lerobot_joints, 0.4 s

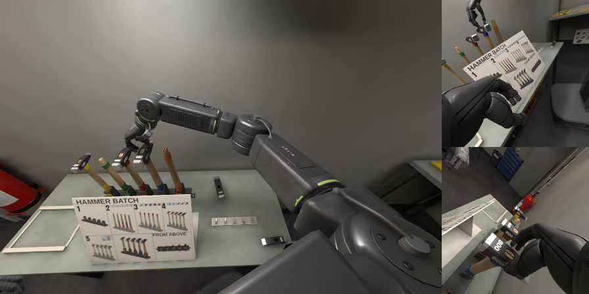R joints 81 11 -73 68 80 -63 -11, 607 68 372, 4 -1 -100, 44 90 1, 32, tips 12 17 105, 20 62 106, 5 62 105, -8 36 47, -18 35 43. L joints 16 90 -44 88 136 -67 -70, 341 444 236, -34 -18 -92, -57 82 4, 23, tips 13 -21 105, 20 -58 105, 5 -57 105, -8 -34 55, -18 -33 49. Torso joints 808. Base. Head -25 44. Camera 128 -32 762, 65 -31 -70, -43 -90 0
{"right_j1.pos": 80.5, "right_j2.pos": 11.1, "right_j3.pos": -73.1, "right_j4.pos": 67.8, "right_j5.pos": 80.3, "right_j6.pos": -62.6, "right_j7.pos": -11.5, "right_grip.pos": 40, "right_thumb_x.pos": 11.8, "right_thumb_y.pos": 17.0, "right_thumb_z.pos": 104.7, "right_index_x.pos": 20.0, "right_index_y.pos": 62.1, "right_index_z.pos": 105.9, "right_middle_x.pos": 5.0, "right_middle_y.pos": 62.0, "right_middle_z.pos": 105.0, "right_ring_x.pos": -8.4, "right_ring_y.pos": 35.9, "right_ring_z.pos": 47.0, "right_little_x.pos": -18.3, "right_little_y.pos": 34.8, "right_little_z.pos": 42.8, "left_j1.pos": 16.0, "left_j2.pos": 90.3, "left_j3.pos": -43.9, "left_j4.pos": 87.5, "left_j5.pos": 135.9, "left_j6.pos": -66.8, "left_j7.pos": -70.4, "left_grip.pos": 29, "left_thumb_x.pos": 12.8, "left_thumb_y.pos": -21.4, "left_thumb_z.pos": 104.7, "left_index_x.pos": 19.6, "left_index_y.pos": -57.5, "left_index_z.pos": 105.4, "left_middle_x.pos": 5.2, "left_middle_y.pos": -57.3, "left_middle_z.pos": 105.3, "left_ring_x.pos": -8.4, "left_ring_y.pos": -34.1, "left_ring_z.pos": 55.0, "left_little_x.pos": -18.2, "left_little_y.pos": -33.4, "left_little_z.pos": 49.4, "t1.pos": 807.8, "forward.pos": 0.0, "left.pos": 0.0, "turn_left.pos": 0.0, "pan.pos": -25.2, "tilt.pos": 44.1}

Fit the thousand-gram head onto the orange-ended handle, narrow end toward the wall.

{"right_j1.pos": 81.4, "right_j2.pos": 20.3, "right_j3.pos": -71.0, "right_j4.pos": 68.2, "right_j5.pos": 85.9, "right_j6.pos": -64.2, "right_j7.pos": -24.3, "right_grip.pos": 62, "right_thumb_x.pos": 13.0, "right_thumb_y.pos": 7.8, "right_thumb_z.pos": 104.8, "right_index_x.pos": 20.0, "right_index_y.pos": 71.1, "right_index_z.pos": 104.9, "right_middle_x.pos": 5.1, "right_middle_y.pos": 70.4, "right_middle_z.pos": 105.3, "right_ring_x.pos": -8.4, "right_ring_y.pos": 33.8, "right_ring_z.pos": 53.4, "right_little_x.pos": -18.4, "right_little_y.pos": 32.8, "right_little_z.pos": 48.3, "left_j1.pos": 16.1, "left_j2.pos": 90.3, "left_j3.pos": -43.8, "left_j4.pos": 87.6, "left_j5.pos": 135.9, "left_j6.pos": -66.8, "left_j7.pos": -70.3, "left_grip.pos": 29, "left_thumb_x.pos": 12.7, "left_thumb_y.pos": -21.5, "left_thumb_z.pos": 104.7, "left_index_x.pos": 19.6, "left_index_y.pos": -57.7, "left_index_z.pos": 105.4, "left_middle_x.pos": 5.2, "left_middle_y.pos": -56.6, "left_middle_z.pos": 105.2, "left_ring_x.pos": -8.5, "left_ring_y.pos": -34.3, "left_ring_z.pos": 54.9, "left_little_x.pos": -18.0, "left_little_y.pos": -33.5, "left_little_z.pos": 49.0, "t1.pos": 807.4, "forward.pos": -0.1, "left.pos": 0.0, "turn_left.pos": 0.0, "pan.pos": -25.2, "tilt.pos": 44.1}
